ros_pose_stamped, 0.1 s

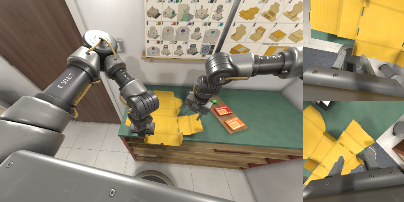R 482 -146 156, -1 0 -100, -49 -87 0, 60. L 357 98 85, 12 1 -99, 10 -100 0, 45. Base. Camera 142 15 626, 64 12 -76, 19 -98 0
right_pose: {position: {x: 0.4819, y: -0.1457, z: 0.1565}, orientation: {x: 0.967, y: -0.253, z: -0.002, w: 0.001}}
right_gripper: {position: 0.0598}
left_pose: {position: {x: 0.3572, y: 0.0979, z: 0.0853}, orientation: {x: -0.997, y: -0.049, z: -0.062, w: 0.004}}
left_gripper: {position: 0.0447}
base: {forward: 0.0000, left: 0.0000, turn_left: 0.000}

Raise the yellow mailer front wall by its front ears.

right_pose: {position: {x: 0.4819, y: -0.1458, z: 0.1564}, orientation: {x: 0.967, y: -0.253, z: -0.002, w: 0.001}}
left_pose: {position: {x: 0.3575, y: 0.0979, z: 0.0576}, orientation: {x: -0.994, y: -0.053, z: -0.096, w: 0.004}}
base: {forward: 0.0001, left: 0.0000, turn_left: 0.000}
